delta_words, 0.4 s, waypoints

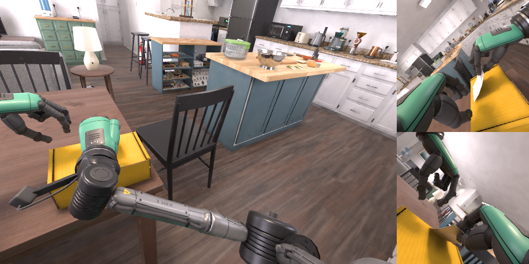R -211 295 369, -16 66 73, -36 -73 58, 0, tips 15 42 124, 24 51 126, 7 53 124, -10 43 56, -22 42 51. L -324 288 367, 30 91 28, -69 41 -60, 30, tips 15 -25 124, 24 -69 126, 6 -70 125, -9 -40 66, -21 -39 60. Base. Head -25 20. Camera 1192, 6 56 83, 99 -11 0

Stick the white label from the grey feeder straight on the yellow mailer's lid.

R right 7 down 24 near 10 tipaway 0t504522490i497489495m498488493r500499500l501499500 L right 74 down 17 away 45 tipaway 0 open 1t500500500i500500500m500500500r500500500l500500500 B500500500
